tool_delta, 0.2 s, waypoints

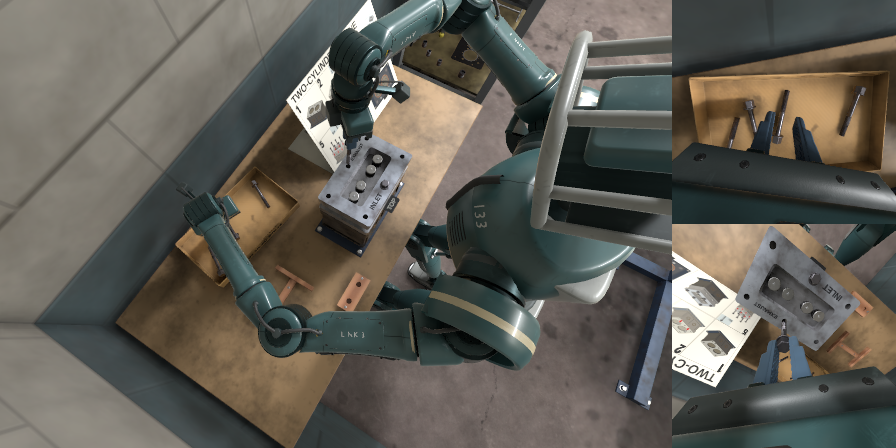R 25 579 382, 0 100 0, 27 0 -96, 16. L -315 823 291, -17 95 25, 82 0 57, 26. Base. Camera 898, -1 95 32, 100 1 0

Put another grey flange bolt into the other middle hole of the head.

R501500511500500500484 L500500500 B500500500
